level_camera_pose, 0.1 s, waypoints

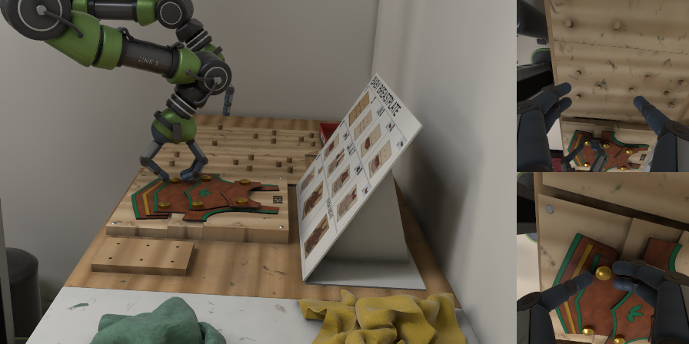R -154 448 1189, 1 100 0, 96 -1 28, 24, tips 0 -21 129, 12 20 131, -12 20 131. L -115 350 1423, -1 100 -1, 100 1 -3, 89, tips 0 53 145, 12 -52 147, -12 -53 146. Base. Camera 453, 1 33 94, 100 -4 0
R462612547501600500596499528024t500500500i500500500m500500500 L471587606499600499600501497089t500500500i500500500m500500500 B500500500

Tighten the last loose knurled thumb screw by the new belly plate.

R461612547500600500560500580023t500501500i500499500 Li500499500
